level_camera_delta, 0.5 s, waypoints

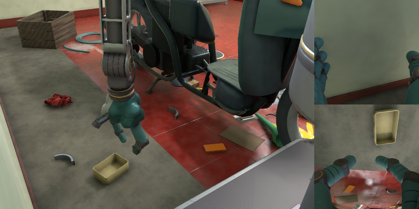R -104 647 811, 4 98 17, -69 -10 72, 49, tips 0 -42 231, 37 161 210, 0 35 234, -37 161 210. L 117 408 -32, -93 19 -30, -31 -3 95, 202, tips 0 120 232, 37 -117 234, 0 -117 234, -37 -117 234. Camera 853, 0 51 86, 100 0 0

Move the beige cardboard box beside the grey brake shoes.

R474538505501485536500t500501500i500504496m500502501r500505495 L501500500
